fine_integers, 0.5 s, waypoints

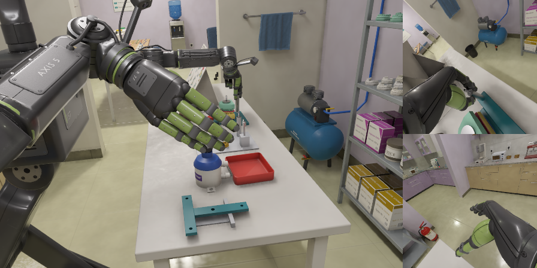R 419 -344 328, 73 18 -66, 24 -97 0, 96, tips 15 -12 123, 21 106 124, 4 106 125, -13 107 122, -28 104 102. L 654 490 95, 5 2 -100, -34 -94 -3, 9, tips 10 -30 124, 26 -51 126, 9 -58 126, -10 -43 61, -21 -41 56. Base. Camera 355 -784 497, 9 91 -41, 99 -13 -6
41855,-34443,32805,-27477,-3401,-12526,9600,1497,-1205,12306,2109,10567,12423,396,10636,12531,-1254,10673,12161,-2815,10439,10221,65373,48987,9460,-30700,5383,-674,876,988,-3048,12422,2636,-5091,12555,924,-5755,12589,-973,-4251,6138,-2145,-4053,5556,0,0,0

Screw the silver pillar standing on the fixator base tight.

41830,-34431,32823,-27463,-3393,-12544,9600,1492,-1201,12307,2112,10562,12425,393,10631,12533,-1256,10666,12164,-2815,10434,10224,65287,49028,9436,-30703,5386,-659,1709,1841,-2504,12426,2564,-5960,12547,10,-5551,12513,-976,-4246,6142,-2115,-4057,5566,1,-11,3
